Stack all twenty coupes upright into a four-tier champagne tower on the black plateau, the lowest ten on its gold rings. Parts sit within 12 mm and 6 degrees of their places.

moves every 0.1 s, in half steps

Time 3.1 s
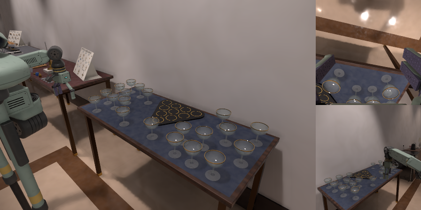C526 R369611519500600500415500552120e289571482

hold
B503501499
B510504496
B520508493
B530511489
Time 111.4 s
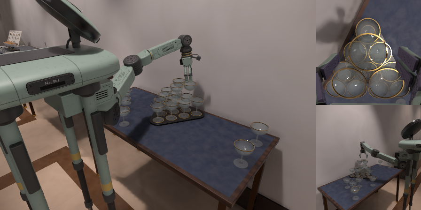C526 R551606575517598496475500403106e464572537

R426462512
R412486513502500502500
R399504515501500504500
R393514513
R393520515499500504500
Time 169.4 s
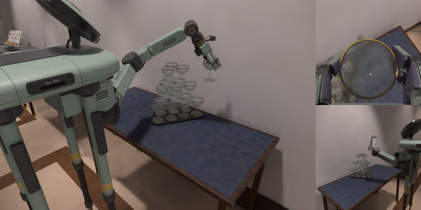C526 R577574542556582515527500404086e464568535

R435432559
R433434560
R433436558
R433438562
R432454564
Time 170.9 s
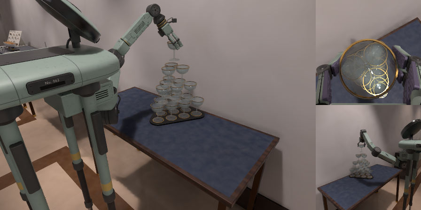C526 R529555583556582515527500404086e439564537

hold
R500514500
R498530500
R498534502e485530513
R498530500
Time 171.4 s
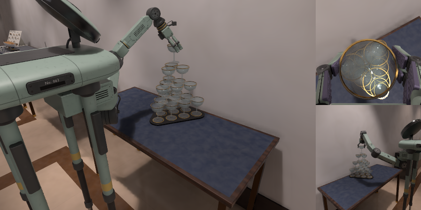C526 R529560583556582516527500404086e436568539

R498526498
R498520500
R500514500
R500510500500500500519
hold
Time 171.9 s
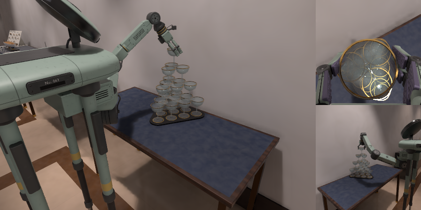C526 R529565583555582516527500404087e434572540

R500500500
hold
hold
hold
R500498500
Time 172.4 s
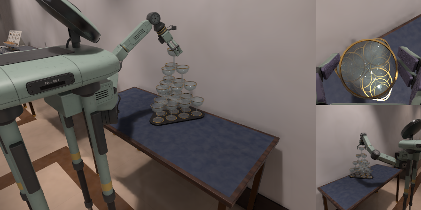C526 R529565583555582515527500404106e434572540

R500484500
R500466500
R498444498
R495430497
R482426490
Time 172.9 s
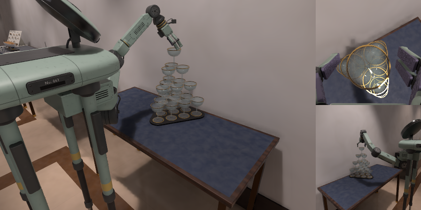C526 R529554583556582515527499404106e439564537

R463434482
R440448472
R425462465
R425476465
R431482468
